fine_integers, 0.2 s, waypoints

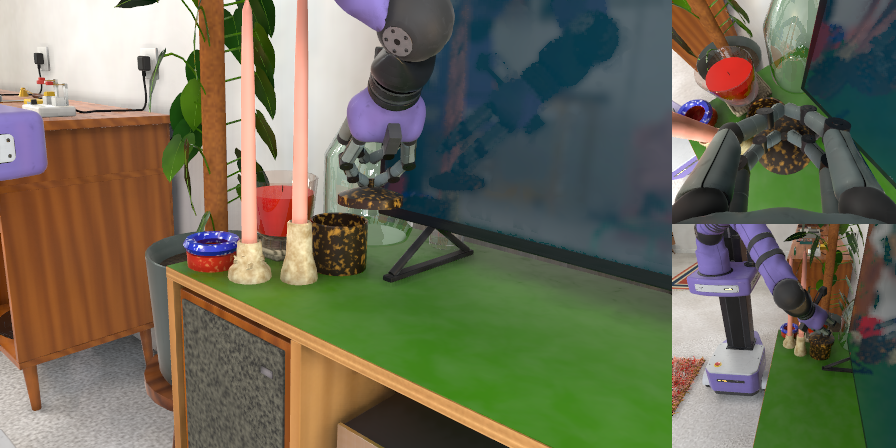R 417 495 155, -57 44 -70, 62 79 0, 0, tips 18 -6 146, 18 7 146, -18 11 147, -18 -11 147. Camera 929 -107 290, -67 70 -26, 72 69 3
41718,49474,15488,-7709,-22370,-3242,0,1842,-555,14586,1842,740,14606,-1842,1053,14711,-1842,-1091,14695

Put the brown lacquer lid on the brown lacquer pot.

39389,50183,15051,-6309,-22722,-2648,0,1842,-316,14443,1842,336,14453,-1842,389,14439,-1842,-347,14401
